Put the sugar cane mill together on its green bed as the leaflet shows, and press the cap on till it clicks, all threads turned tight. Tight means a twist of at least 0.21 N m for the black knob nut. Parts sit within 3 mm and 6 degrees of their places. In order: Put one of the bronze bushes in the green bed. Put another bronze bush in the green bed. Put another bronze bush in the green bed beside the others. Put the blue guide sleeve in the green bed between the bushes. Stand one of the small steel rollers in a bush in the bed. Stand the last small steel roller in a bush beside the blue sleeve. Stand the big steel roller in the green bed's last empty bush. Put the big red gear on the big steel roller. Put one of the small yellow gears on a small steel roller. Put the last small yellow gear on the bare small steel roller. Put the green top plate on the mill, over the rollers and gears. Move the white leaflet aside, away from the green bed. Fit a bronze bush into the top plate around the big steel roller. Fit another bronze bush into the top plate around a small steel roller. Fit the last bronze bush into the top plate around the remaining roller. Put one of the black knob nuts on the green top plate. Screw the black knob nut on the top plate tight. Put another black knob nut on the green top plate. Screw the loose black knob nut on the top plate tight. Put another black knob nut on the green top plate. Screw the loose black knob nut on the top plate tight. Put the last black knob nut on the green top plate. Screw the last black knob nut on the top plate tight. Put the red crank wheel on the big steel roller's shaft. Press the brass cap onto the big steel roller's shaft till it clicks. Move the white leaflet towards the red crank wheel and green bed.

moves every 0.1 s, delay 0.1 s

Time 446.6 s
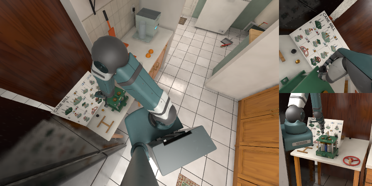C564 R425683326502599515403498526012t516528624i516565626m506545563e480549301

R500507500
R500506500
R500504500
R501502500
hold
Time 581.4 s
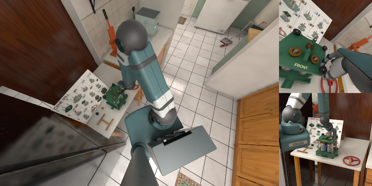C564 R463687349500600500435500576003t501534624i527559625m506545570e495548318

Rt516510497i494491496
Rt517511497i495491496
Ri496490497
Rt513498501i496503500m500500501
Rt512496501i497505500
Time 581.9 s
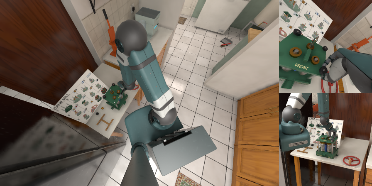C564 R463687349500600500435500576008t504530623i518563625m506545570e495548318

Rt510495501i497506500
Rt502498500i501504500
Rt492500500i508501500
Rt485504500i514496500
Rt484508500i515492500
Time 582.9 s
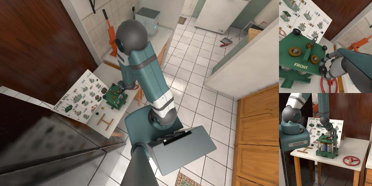C564 R463687349500600500435500576002t500535625i530559625m506545571e495548318

Ri494491497
Rt512508499i493491497
Rt513509498i493491496
Rt514509497i493491496
Rt515510497i494491496
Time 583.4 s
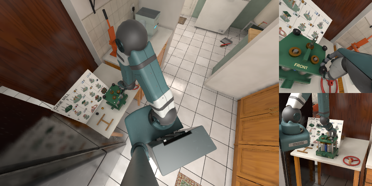C564 R463687349500600500435500576005t502533625i525561625m506545571e495548318

Rt515511496i494490496
Rt515512497
Rt515513497
Rt512509499i499493498
Rt511500500i498501500
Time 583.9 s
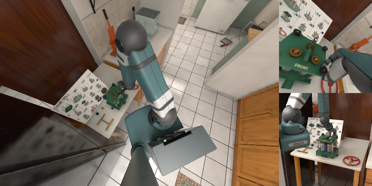C564 R463687349500600500435500576009t505530624i517563625m506545571e495548318

Rt512495501i498507500
Ri498506500
Rt504498500
hold
Rt498499500i500501500
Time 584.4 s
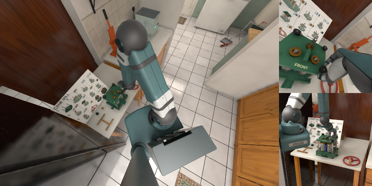C564 R463687349500600500435500576017t516525624i515569625m506545571e495548318

Rt501500500i500499500
Rt500499500i500499500m500500501
Ri500500501m500500502
Ri500501500
Rt499495500i500505500m500500502
hold
Rm500499501
Rm500499501
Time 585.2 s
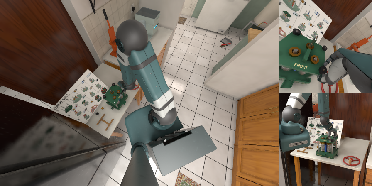C564 R463687349500600500435500576024t515520625i515574625m506545573e495548318

R500494499
R499482499500499500500
R495472494502496499500
R487469486504489498500
R480471480505484497500
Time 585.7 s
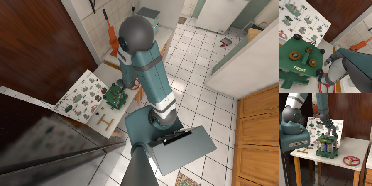C564 R462679347500600502432499573025t515519625i515574625m506544574e499543312

R477476477506482497500
R475479475506481498500
R472481473506481499500
R468488472506481500500
R463500472506481500500
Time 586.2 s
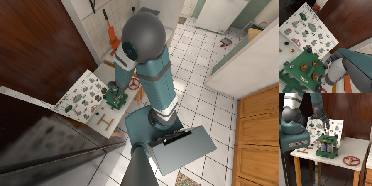C564 R448667335502599515410495544025t515519625i515574625m506544574e502535297

R459512473506481501500
R457522474507482501500
R457528475507482501500
R457532475508482501500
R459534475509482501500
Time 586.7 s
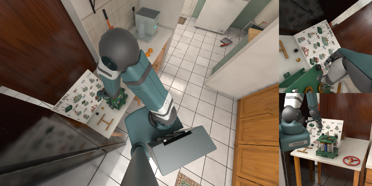C564 R429676324496596526402492515025t515519625i515574625m506544574e489542297

R462537475509482501500
R465540476509483501500
R469543476510483501500
R472546477511483501500
R475547477511483501500
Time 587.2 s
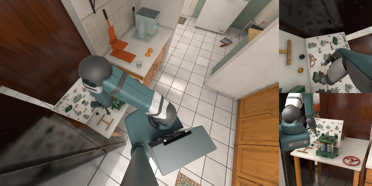C564 R411695314485591540402492483025t515519625i515574625m506544574e467560296

R477547478511484501500
R479544480510486501500
R481539482509488501500
R485531485507490501500
R490522489505493500500
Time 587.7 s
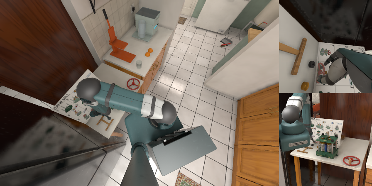C564 R399718304472582551410497456025t515519625i515574625m506544574e451586291

R494514493503495500500
R497507496
R499503498501499501500
hold
R500500499500500500500
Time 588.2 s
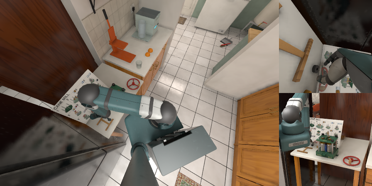C564 R397722302470580552412498452025t515519625i515574625m506544574e450591290

hold
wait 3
R500506501
R500513501
R500516501
R500514501
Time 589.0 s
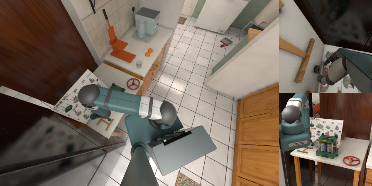C564 R397725302470580552412498452025t515519625i515574625m506544574e449595290

R500510500
R500506500
hold
hold
hold
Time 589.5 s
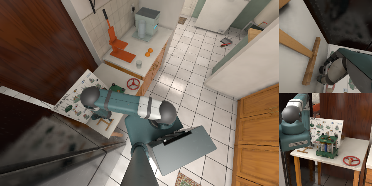C564 R397729303470580552412498452025t515519625i515574625m506544574e448598290

R500500500
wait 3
Rt500506500i500495500
hold
Ri500495500
Rt500505500i500495500
Rt500504500i500495500
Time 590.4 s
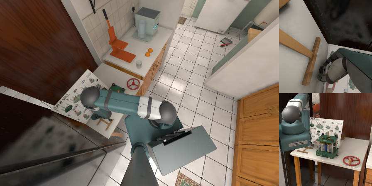C564 R397729303470580552412498452017t515525625i515570626m506544574e448598290

Rt500504500i500495500
Rt500505500i500494500
Rt500503499i500496499
Rt501507498i501492498m500500498
Rt501512496i502488496m500500497
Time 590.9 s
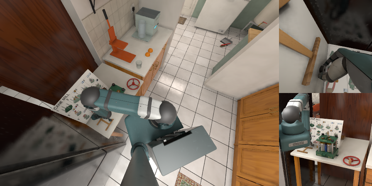C564 R397729303470580552412498452012t515528625i515566626m506544574e448598290

Rm500500497
Rt501513497i502488497m500500497
Rm500500497
Rm500500497
hold
Ri501487496m500500497
hold
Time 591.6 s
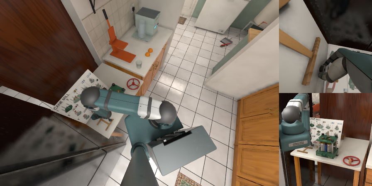C564 R397729303470580552412498452010t515529624i516565626m506544568e448598290

hold
R500492500m500500497
R501483501
R508474505500501500500
R515469511500503499500t500512497m500501499
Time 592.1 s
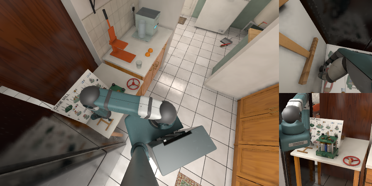C564 R397726303470580552412498452010t515529624i515565625m507544564e449595290

R522467516500504499500
R526468520500505499500
R527469521500506498500
R526471520500506498500
R523475518500505498500
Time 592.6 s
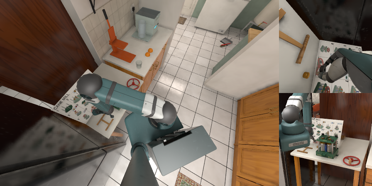C564 R408710310475581554409499459011t515529624i515565625m507545563e455578294

R517481515500504499500
R509489509
hold
hold
hold
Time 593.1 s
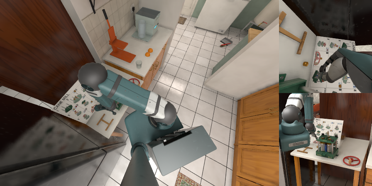C564 R415702316479581555407501464011t515529624i515565625m507545563e461569297

R501500501
hold
hold
R500500501500500500500
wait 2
R501499500
hold
B495500500
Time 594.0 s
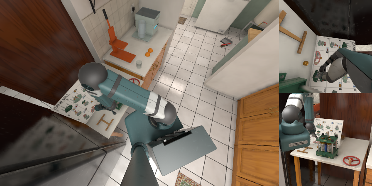C564 R415702316480581555407501464011t515529624i515565625m507545563e461569298

R500500500 B483500500
B468500500
B457500500
B456500500
B466500500
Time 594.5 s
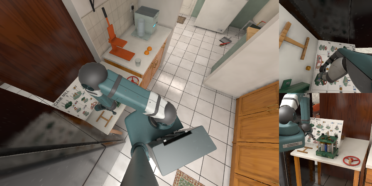C564 R415702316480581555407501464011t515529624i515565625m507545563e461569297

B483500500
hold
hold
hold
hold
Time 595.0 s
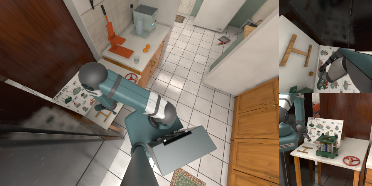C564 R415702316480581555407501464011t515529624i515565625m507545563e461569297

hold
hold
R507492505500502500500
R516483509499504499500
R525474515499506499500
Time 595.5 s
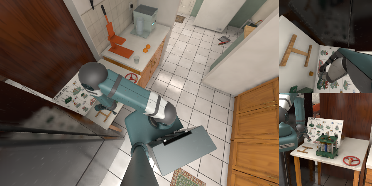C564 R416701317480581555406501465011t515529624i515565625m507545563e462568298

R530469520500507499500
R532467525500508500500
R531468528501510501500
R529471530501510502500
R526476529501509502500
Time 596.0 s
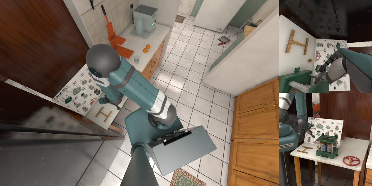C564 R432684328488581557402500479011t515529624i515565625m507545563e479550302

R520487523501508502500
R514498517501506502500
R508504510
R503506505
hold
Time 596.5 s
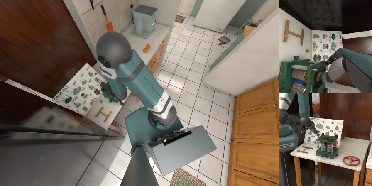C564 R440680336492580559401498489011t515529624i515565625m507545563e483549305

hold
hold
hold
hold
hold
R501500500
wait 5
R499500500
hold
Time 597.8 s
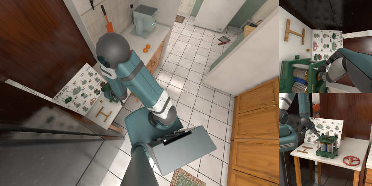C564 R440681337492580559401498489011t515529624i515565625m507545563e482550306

hold
hold
R501502498500499500500
R501505497
R500507497
R500508499
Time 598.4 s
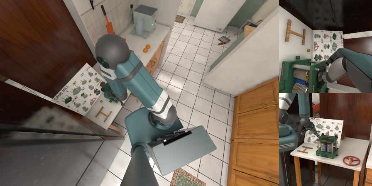C564 R440683336491580559401498488011t515529624i515565625m507545563e480551306

R500508500
R500507500
R500508500
R500508501
R500506501
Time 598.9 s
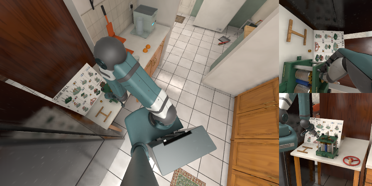C564 R440685336491580559401498488010t512530624i515565625m507545563e478553308

hold
Rt502507498i501493498
hold
Rt501502499i500499500
Rt501499500i500502501
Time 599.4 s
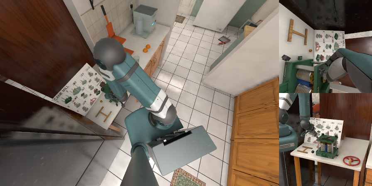C564 R440686336491580559401498488000t515537623i517555623m507545563e478554308

Rt501501500i500501501m500500501
Rt501500501i500501501m500500502
hold
Rt501502500i500499500
Rt500504499i500497499
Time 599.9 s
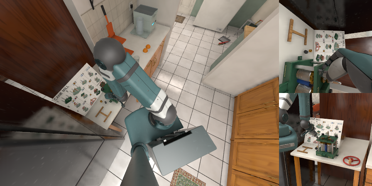C564 R440686336491580559401498488001t515535624i516557624m507545565e478554308

Rt500505498i500496498m500500499
Rt500506498i500496498
Rt500502499i500501500
Ri500501501
Rt500502500i500500501m500500501
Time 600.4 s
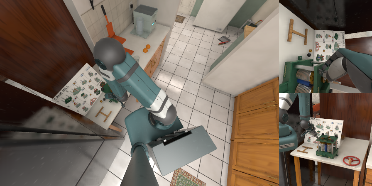C564 R440686336491580559401498488000t515536623i516556624m507545564e478554308

hold
Rm500499502
R500498500t500503499i500498499
R500496500
R500493500
R500491500i500499500
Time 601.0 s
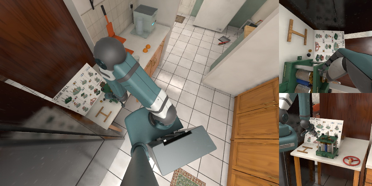C564 R440685336491580559401498488000t516537623i516555624m507544566e478554308

R500491500t500502500
R500493500t500502500i500498500
R500495500t500499502i500500502m499500509
Rt500500502
Rt500501501i500498501
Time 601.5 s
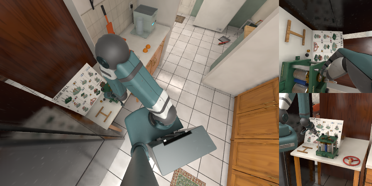C564 R440682336491580559401498488000t515539624i516554625m506543570e481550306

Rt500501500i500498500m500500502
R497497500500499498500t500485500i499515500
R493493500500496495500t500482500i499518500
R486494500501492489500i499518500
R478499500501488484500i500509499
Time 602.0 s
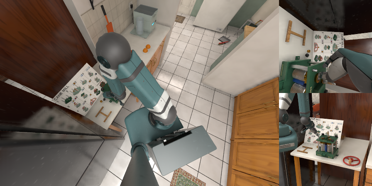C564 R437680336494580559402506483017t515524625i516569626m506543574e483548304

R473503500500486481500
R472505499500484480500
R473506497500483480500
R474506495499482480500
R476507494499482481500
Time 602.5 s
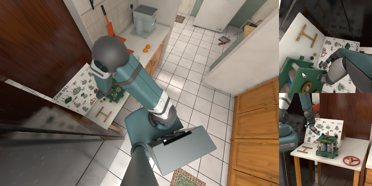C564 R425682336504580560416535459021t515521624i516573625m506543574e481549301

R478508494499482481500
R480511494498482482500
R481513495498481482500
R481516499497481482500
R482519502496482482500
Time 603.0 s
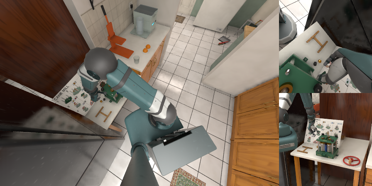C564 R413689333511579560454558433022t515521624i516573625m506543574e468561302

R483523505495482481500
R484525507493482482500
R487526508492483482500
R490526509491483483500
R495526509490482484500
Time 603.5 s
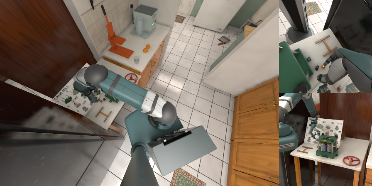C564 R407700336519581556493558419022t515521624i516573625m506543574e458580305

R498526508489482486500
R502525507489483487500
R505526505489484489500
R504525503491488493500
R502523501495494496500
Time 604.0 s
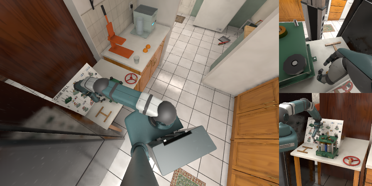C564 R407714340523586546531538413022t515521624i516573625m506543574e453609310

R501517500
R500510499
R499504499
hold
R500500500
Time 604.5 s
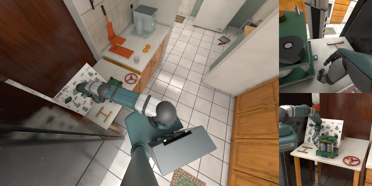C564 R408720340523587544534535413022t515521624i516573625m506543574e453622310

hold
hold
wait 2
R500504500i500499500
R500509500
R500512499500501499500
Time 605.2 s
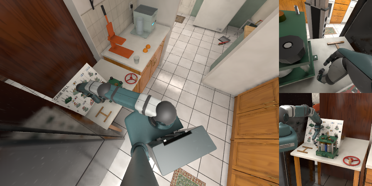C564 R407720340523587544534536413022t515521624i516573625m506543574e453622310

R500513499i499500500
R500512500
R500510500
R500507500
R500505499
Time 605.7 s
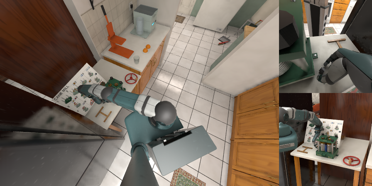C564 R408727340524586544534535413021t515521624i515572625m506543574e455633309

hold
R500501500
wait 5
Rt500505500i500496501
Ri500496500
Rt500505500i500496500
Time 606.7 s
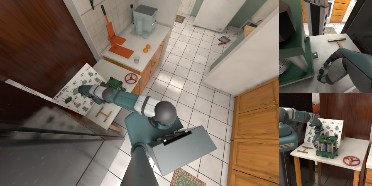C564 R408727340524586544534535413020t515522624i515571625m506543574e455634309

Rt500505500i500494500
Rt499500500
Ri500495500
Rt500504499i500497499
Rt501510498i501495498m500500498
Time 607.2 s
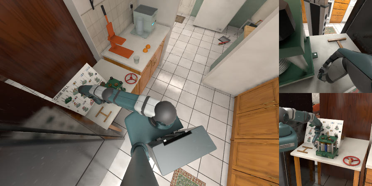C564 R407728340524586544534535413014t515525625i515565626m506543574e455634309

Rt501514497i501492497m500500497
Rt501512497i501491497
Ri501490497m500500497
R500501501m500500497
R500502501m500500497
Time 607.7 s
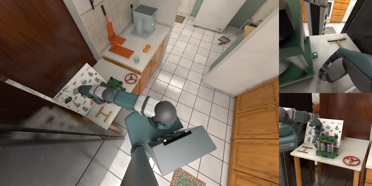C564 R407727340524586544534535413011t515528624i515564625m506544571e455635309

Rm500500497
hold
Rm500500497
hold
Rm500500497
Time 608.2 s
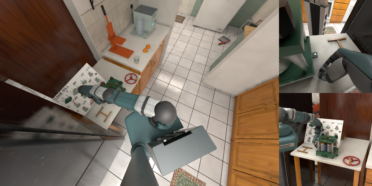C564 R407728340524586544534535413011t516528624i515564625m506544566e455636309

hold
hold
R501499500m500501498
R501497500
R500495501
R500495501
